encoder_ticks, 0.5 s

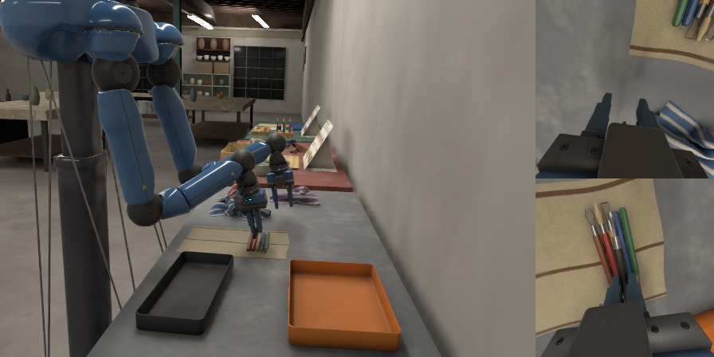R joints -36 4 112 -2 -103 -52, 424 22 865, 21 11 -97, 98 -6 20, 12. L joints 6 9 110 1 -109 -96, 504 259 882, 17 0 -99, -99 0 -17, 42. Torso joints 668. Base. Camera 517 -1359 1342, -4 97 -22, 100 5 4
1641,2099,3322,2026,876,1453,12,2120,2150,3301,2060,804,957,42,668,0,0,2048

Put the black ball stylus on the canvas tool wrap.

1604,2101,3247,2023,953,1455,9,2121,2150,3301,2061,805,957,42,668,0,0,2048
